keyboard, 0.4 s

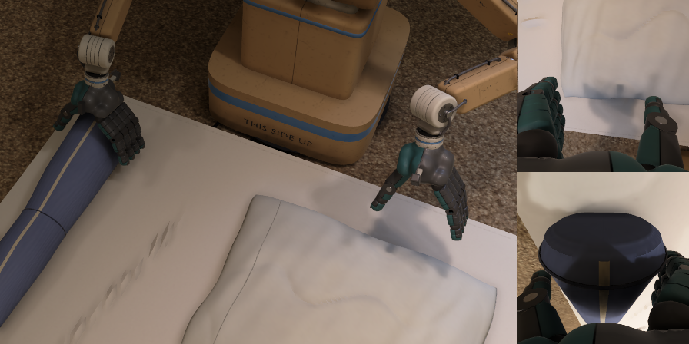R -366 1519 1140, -11 95 -30, 92 -1 -38, 156, tips 0 -111 171, 43 111 171, 14 111 171, -14 111 171, -43 111 171. L 428 1354 837, 5 92 -40, -91 21 36, 156, tips 0 97 180, 43 -93 183, 14 -93 183, -14 -93 183, -43 -93 183. Camera 1673, 4 82 57, 100 -5 0

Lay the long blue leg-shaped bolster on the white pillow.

R> a3 f24 s8 i1 thumb 0 -4 -2 index 0 -1 1 middle 0 -1 1 ring 0 -1 1 little 0 -1 1
